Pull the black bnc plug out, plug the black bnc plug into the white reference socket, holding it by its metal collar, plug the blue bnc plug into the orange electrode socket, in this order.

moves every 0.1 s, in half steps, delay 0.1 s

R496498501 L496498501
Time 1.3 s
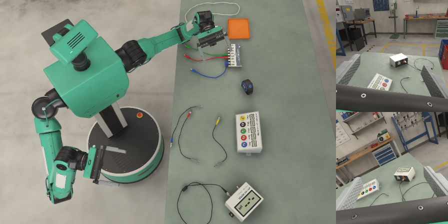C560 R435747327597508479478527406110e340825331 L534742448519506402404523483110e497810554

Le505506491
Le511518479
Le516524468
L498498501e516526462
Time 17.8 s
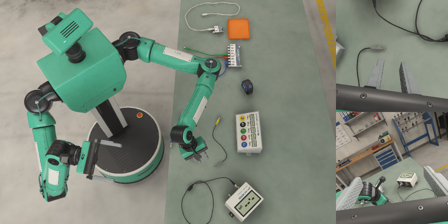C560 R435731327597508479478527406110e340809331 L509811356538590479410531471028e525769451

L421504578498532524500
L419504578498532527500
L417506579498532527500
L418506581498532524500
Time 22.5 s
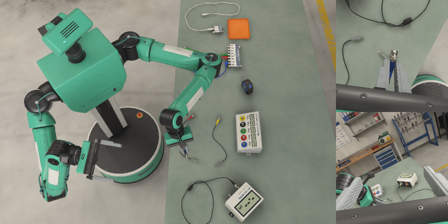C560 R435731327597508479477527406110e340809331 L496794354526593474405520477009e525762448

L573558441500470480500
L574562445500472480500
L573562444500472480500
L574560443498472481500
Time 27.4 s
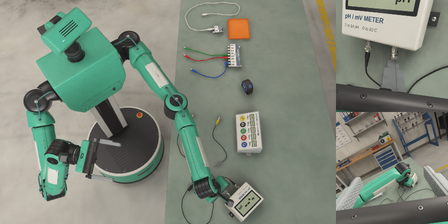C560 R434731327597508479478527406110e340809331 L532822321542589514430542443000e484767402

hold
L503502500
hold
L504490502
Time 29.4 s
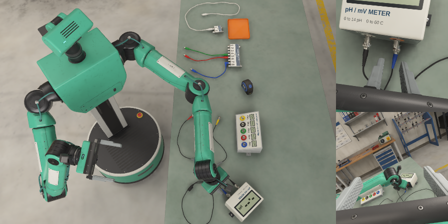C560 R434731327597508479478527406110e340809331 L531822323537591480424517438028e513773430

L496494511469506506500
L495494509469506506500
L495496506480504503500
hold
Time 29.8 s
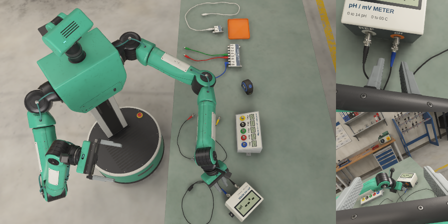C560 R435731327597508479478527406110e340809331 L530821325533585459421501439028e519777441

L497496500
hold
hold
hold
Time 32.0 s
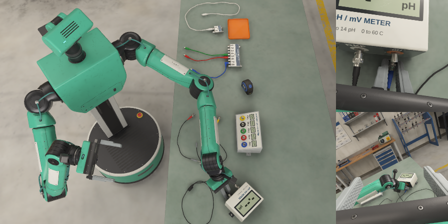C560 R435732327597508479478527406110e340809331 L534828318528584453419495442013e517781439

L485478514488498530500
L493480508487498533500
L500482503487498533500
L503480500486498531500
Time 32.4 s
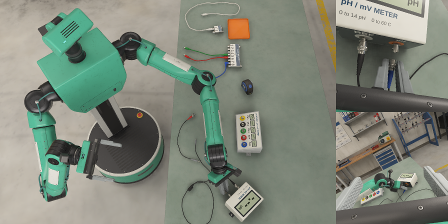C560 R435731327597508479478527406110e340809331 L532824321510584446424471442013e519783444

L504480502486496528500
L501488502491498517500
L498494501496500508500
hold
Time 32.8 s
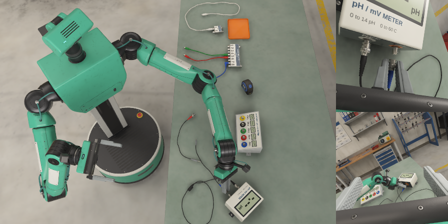C560 R435731327597508479478527406110e340809331 L533821320497580440431455444013e519785446

L498498501
hold
hold
L502500496
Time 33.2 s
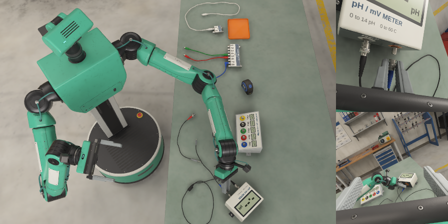C560 R435731327597508479478527406110e340809331 L533821320496580440431454444013e519785446

L504500492500502497500
L502500493
hold
hold
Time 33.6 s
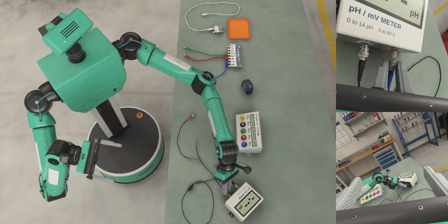C560 R435731327597508479478527406110e340809331 L534822319497580440430455444013e519785444

hold
L500496500
L500496497501500502500
L500496497
L502498496
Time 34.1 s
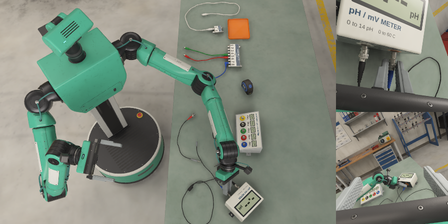C560 R435731327597508479478527406110e340809331 L534821318496580440431455444013e518784443

hold
L500496500
hold
hold
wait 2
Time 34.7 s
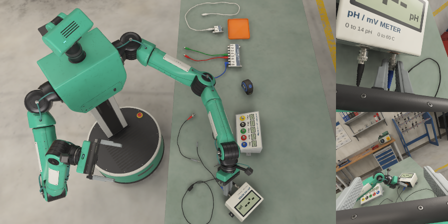C560 R435731327597508479478527406110e340809331 L534822318496580440431455444013e518784442

L500498500
L502498499
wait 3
L503498498
L505498494
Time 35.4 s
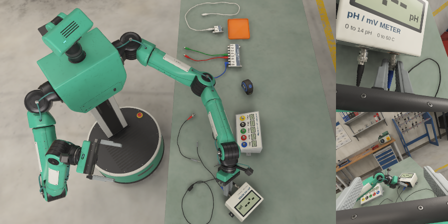C560 R435731327597508479478527406110e340809331 L534822318496580440431455444013e518784442

L508498491
L510498490
L508498491
hold
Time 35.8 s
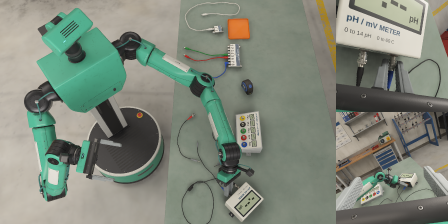C560 R434731327597508479478527406110e340809331 L535822317495581441431455444014e517783440

hold
L505498494
L507498492
L507498492
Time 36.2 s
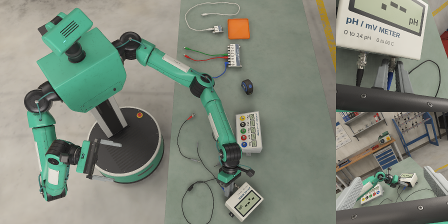C560 R435731327597508479478527406110e340809331 L536822316495581441431455444014e516783439

hold
hold
L503498498509498485500
L502498499522498470500
L502498499531498458500
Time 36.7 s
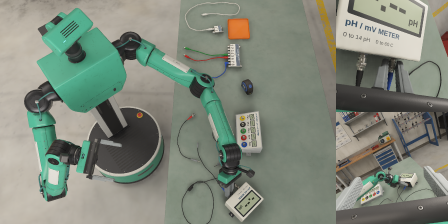C560 R435731327597508479477527406110e340809331 L536822316501584446428463441013e516780436

L499498498534500456500
L500498500536500455500
L500498500536500455500
L500498500537500453500
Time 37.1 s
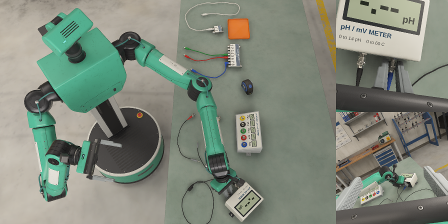C560 R435731327597508479478527406110e340809331 L536822316531590469423505436013e510772425

L500498500537502453500
L500498500537502453500
L498498501536502455500
L498498501532502460500
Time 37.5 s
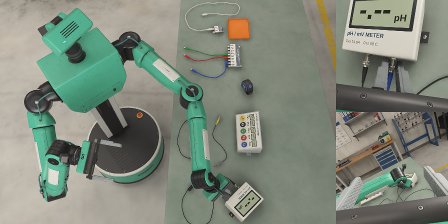C560 R434731327597508479478527406110e340809331 L536822316561579494432548444013e497768411

L497498502527500466500
L493498508517500479500
L490496510
hold
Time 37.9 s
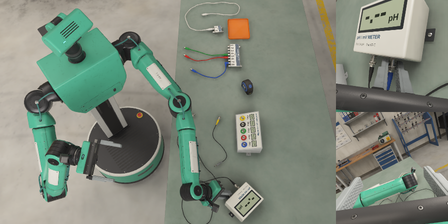C560 R435732327597508479478527406110e340809331 L536822316576565505445569454013e490769406

hold
hold
hold
L498496504500500500500
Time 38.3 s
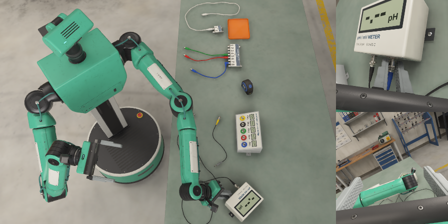C560 R435732327597508479477527406110e339809331 L536822316576565505444569454013e491769406

hold
hold
L496496505
L500498503
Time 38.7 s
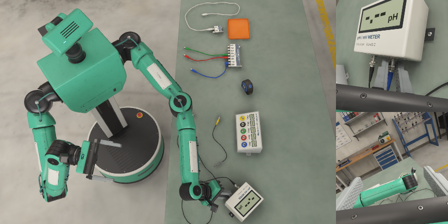C560 R434731327597508479478527406110e340809331 L536822316576565505444569454013e490769406

hold
hold
hold
L501498504500500500515
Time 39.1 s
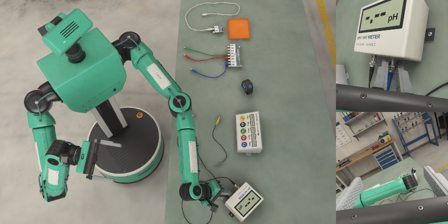C560 R434731327597508479478527406110e340809331 L536822316576565505444569454013e489769406

hold
hold
L498498504
hold
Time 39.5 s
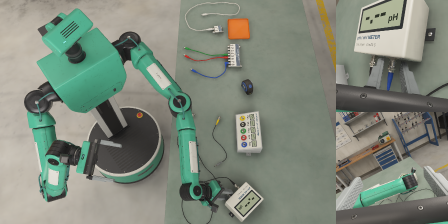C560 R434731327597508479478527406110e340809331 L536822316576565505444569454028e490769406

L484486505
L461468505500500500522
L451448505496500505500
L459434506490498513500
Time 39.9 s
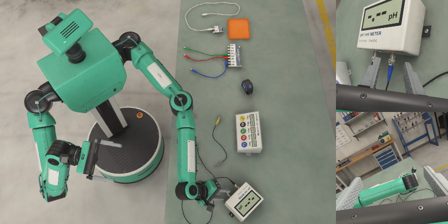C560 R434731327597508479478527406110e340809331 L530816317575566504443568454050e492766407

L469422506485498519500
L478418507481500525500
L479416509480500526500
L481414507480500526500
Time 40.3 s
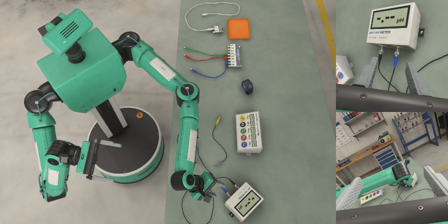C560 R434731327597508479478527406110e340809331 L524799318564577495434552446050e501757414

L484436505485500519500
L492470503
hold
hold
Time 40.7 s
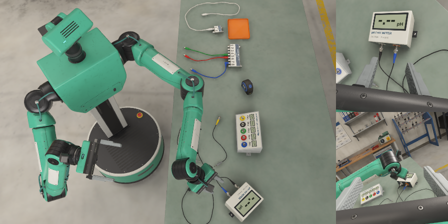C560 R434731327597508479478527406110e340809331 L522791318557582490430542443050e504754416

L500498503
hold
hold
hold
L500496503
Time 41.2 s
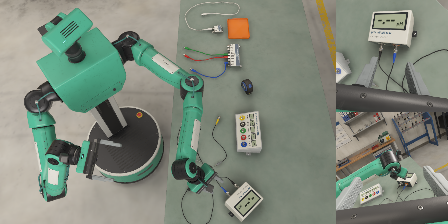C560 R435731327597508479478527406110e340809331 L522791318557582490430542443050e503754416

hold
hold
hold
hold
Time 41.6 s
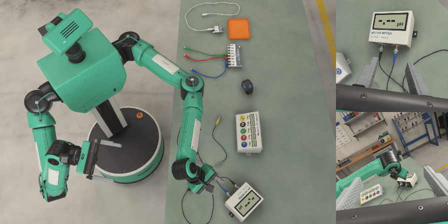C560 R434731327597508479478527406110e340809331 L522791318557582490430542443050e504754416

hold
hold
hold
hold
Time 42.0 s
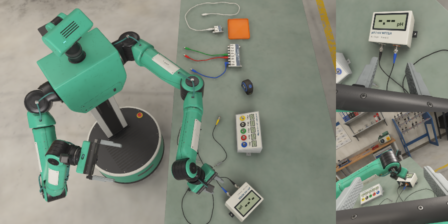C560 R434731327597508479478527406110e340809331 L522791318557582490430542443050e504754416

hold
hold
hold
hold
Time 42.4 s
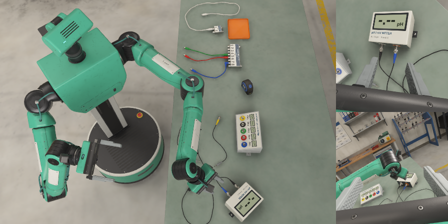C560 R434731327597508479478527406110e340809331 L522791318557582490430542443050e504754416

done
